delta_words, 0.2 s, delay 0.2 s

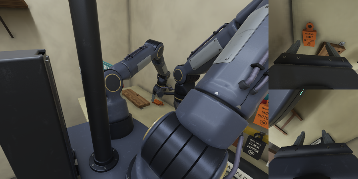R 179 362 473, -1 100 0, 10 0 99, 60. L 177 504 1028, -16 97 20, -78 0 -63, 91. Base. Camera 559, -1 38 92, 100 2 0

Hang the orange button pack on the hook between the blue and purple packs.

R right 0 L right 1 down 36 tipaway 0 B500500500
